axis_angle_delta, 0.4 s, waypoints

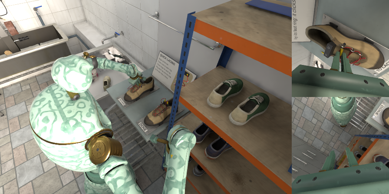R 236 -422 288, -12 12 -99, 71 71 0, 34. L 520 214 112, 34 17 -92, -91 -18 -37, 7. Base. Camera 29 -574 974, 39 54 -74, 80 -60 -2

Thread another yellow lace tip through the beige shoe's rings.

right position: 0.0 0.1 0.0; rotation: 0.80 0.14 0.58 0.3
left position: 0.2 -0.3 -0.1; rotation: -0.52 -0.23 -0.82 1.3; gripper: 0.0
base: 0.0 0.0 0.0
